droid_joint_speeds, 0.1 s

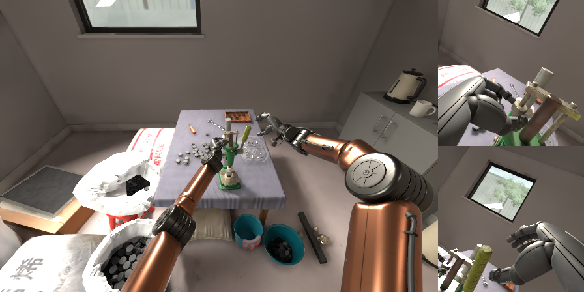R joints 19 48 13 71 -83 -31 62, 734 -187 463, 55 53 -64, 72 9 69, 50, tips 12 8 105, 18 71 105, 3 71 105, -10 72 102. L joints 2 111 115 29 -13 -21 -43, 823 -46 326, 68 -70 -23, -72 -70 0, 13, tips 12 -20 104, 13 -56 104, 6 -36 56, -8 -34 51. Torso joints 28. Camera 67 -2 881, 79 -2 -62, -2 -100 0

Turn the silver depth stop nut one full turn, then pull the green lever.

[0.00, 0.01, 0.00, -0.01, -0.01, 0.00, 0.01, 0.37, 0.000, 0.000, 0.000, 0.000, 0.000, 0.000, 0.000, 0.000, 0.000, 0.000, 0.000, 0.000, -0.52, -0.04, 0.06, -0.59, -0.88, -0.61, 1.04, 1.00, 0.010, -0.086, -0.039, 0.014, 0.106, -0.028, 0.004, 0.002, -0.016, 0.000, 0.001, -0.014, 0.000]
